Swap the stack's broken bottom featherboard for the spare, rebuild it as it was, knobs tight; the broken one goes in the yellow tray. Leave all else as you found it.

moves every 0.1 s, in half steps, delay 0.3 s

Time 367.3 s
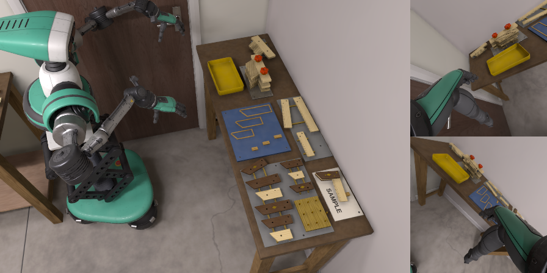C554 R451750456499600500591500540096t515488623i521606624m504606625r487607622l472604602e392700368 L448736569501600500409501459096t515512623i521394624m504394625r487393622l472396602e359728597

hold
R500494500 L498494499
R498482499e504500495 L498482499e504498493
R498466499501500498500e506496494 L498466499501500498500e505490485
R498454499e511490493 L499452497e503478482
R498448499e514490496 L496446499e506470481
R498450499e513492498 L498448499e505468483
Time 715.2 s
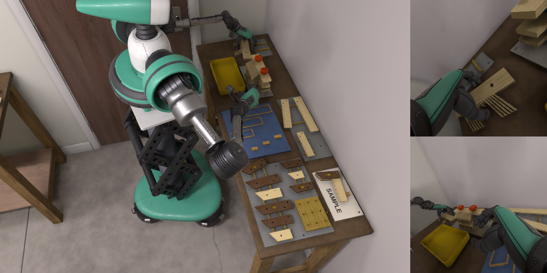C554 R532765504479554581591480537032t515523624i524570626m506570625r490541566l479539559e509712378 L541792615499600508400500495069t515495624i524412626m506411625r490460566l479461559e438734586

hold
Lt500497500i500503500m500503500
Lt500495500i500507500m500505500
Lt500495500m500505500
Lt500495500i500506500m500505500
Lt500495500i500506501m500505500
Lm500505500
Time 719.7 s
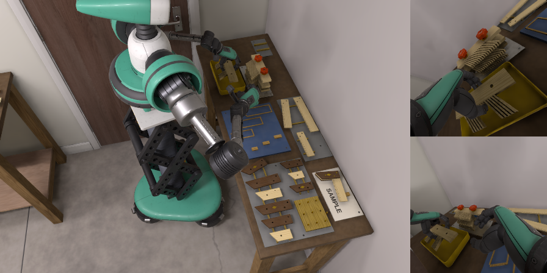C554 R532765504479554581591480537032t515523624i524570626m506570625r490541566l479539559e509712378 L517780558500600507402501480046t515484624i524424625m506423625r490458556l478459551e415740584

L500500500
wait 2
L501504496499496502500
L502510492501492503500
L504526495
L503540499
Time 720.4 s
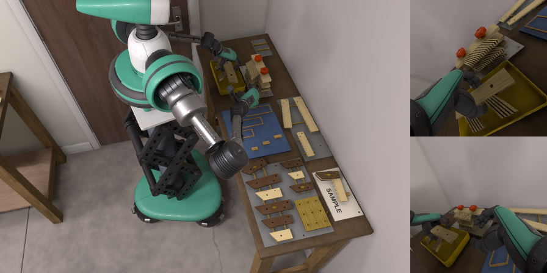C554 R532765504479554581591480537032t515523624i524570626m506570625r490541566l479539559e509712378 L517781558500600507402501480046t515484624i524424625m506423625r490458556l478459551e415740583

L498542499
L498532499
L500518500500500500500
L500510500
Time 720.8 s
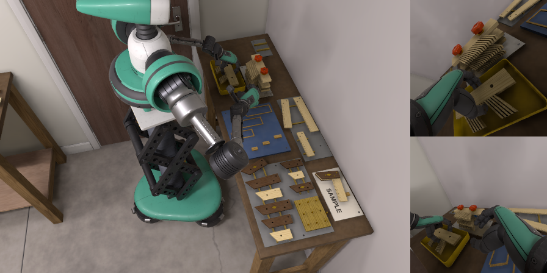C554 R532765504479554581591480537032t515523624i524570626m506570625r490541566l479539559e509712378 L518787557498600508403500477046t515484624i524424625m506423625r490458556l478459551e416743581

hold
hold
L500500500
hold
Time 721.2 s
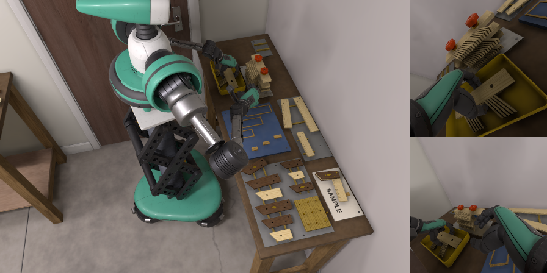C554 R532765504479554581591480537032t515523624i524570626m506570625r490541566l479539559e509712378 L517792557498600508403500477046t515484624i524424625m506423625r490458556l478459551e415743580

hold
L500502500
L500504500
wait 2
Lt502477495i499511498m500511497
L498502499t501492499i500504500m500504499
Lt500501500i500499500m500499500
Lt500501500i500499500m500499500
L500502500t500501500i500498500m500498500
Lt500501500i500497500m500498500
Lt500503500i500495500m500495500
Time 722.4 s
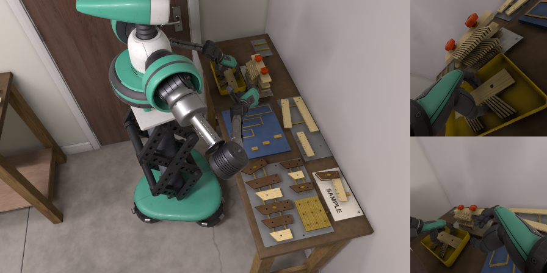C554 R532765504479554581591480537032t515523624i524570626m506570625r490541566l479539559e509712378 L518792557498600508403500477048t515485624i524423625m506423625r490458556l478459551e415744580

L500498500t500504500i500494500
L500484500t500503500m500495500
L499468502t500501500
L499456502i500501500m500501500r500502502l500501502
L500456500t500499500r500502506l500501503
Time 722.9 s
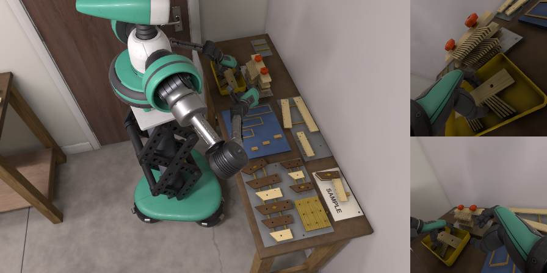C554 R532765504479554581591480537032t515523624i524570626m506570625r490541566l479539559e509712378 L517792557498600508403500477055t515489624i524419625m506419625r490458556l478459551e415744580

L500470500t500498500
Ll501501505
Lr500500502
Lr500500502l501501504
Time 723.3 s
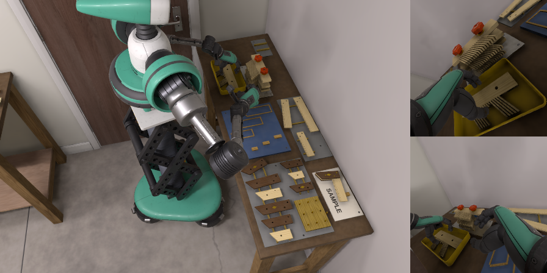C554 R532765504479554581591480537032t515523624i524570626m506570625r490541566l479539559e509712378 L517784557498600508403500477058t515490624i524417625m506417625r490459558l478459553e416742581

L500498500t500503500i500497500m500497500r500500502l500500502
L500480500t500507500i500493500m500493500r500500502l500500502
L501460503m500493500r500500502l500500501
L501436511r500500502e512482521
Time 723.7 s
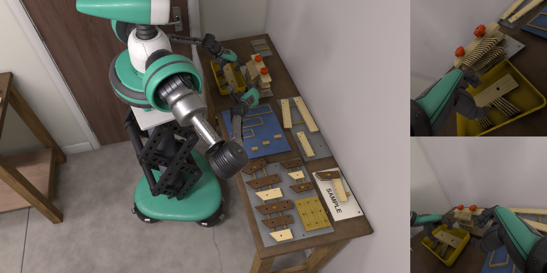C554 R532765504479554581591480537032t515523624i524570626m506570625r490541566l479539559e509712378 L517783557498600508403500477056t515489624i524418625m506418625r490460563l479461558e416742581

L498420520
L496410532
L496412541
L495424544
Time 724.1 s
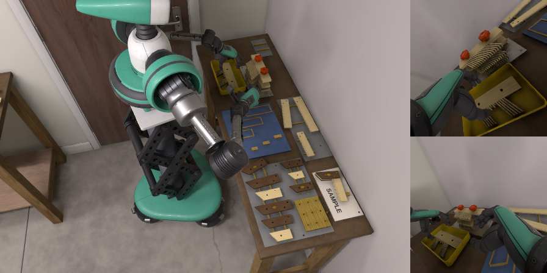C554 R532765504479554581591480537032t515523624i524570626m506570625r490541566l479539559e509712378 L517775558498600508403500477069t515495624i524411625m506411625r490460565l479461559e417740583

L495440544
L496462532
L498478520
hold
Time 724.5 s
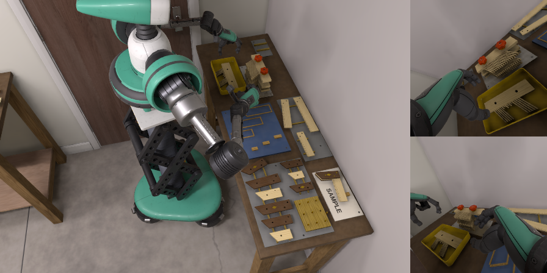C554 R532764504479554581591480537032t515523624i524570626m506570625r490541566l479539559e509712378 L517757566498600508403500477070t515495624i524411625m506411625r490460566l479461559e419734589

hold
hold
L500500500
hold
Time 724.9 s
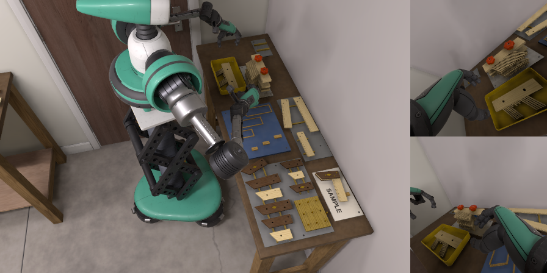C554 R532765504479554581591480537032t515523624i524570626m506570625r490541566l479539559e509712378 L516751571498600508403500477070t515495624i524411625m506411625r490460566l479461559e418731592

hold
hold
hold
hold
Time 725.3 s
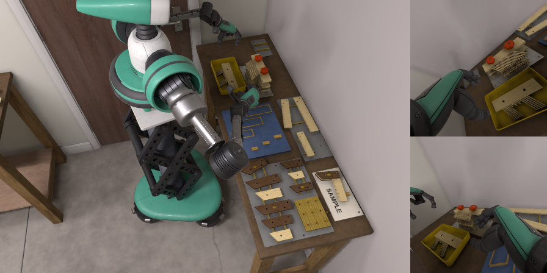C554 R532765504479554581591480537032t515523624i524570626m506570625r490541566l479539559e509712378 L516751571498600508403500477070t515495624i524411625m506411625r490460566l479461559e418731592

hold
hold
hold
hold
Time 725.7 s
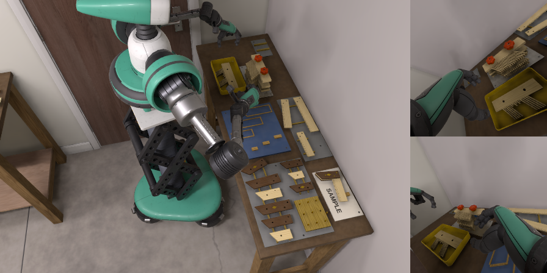C554 R532765504479554581591480537032t515523624i524570626m506570625r490541566l479539559e509712378 L516751571498600508403500477070t515495624i524411625m506411625r490460566l479461559e418731592

done
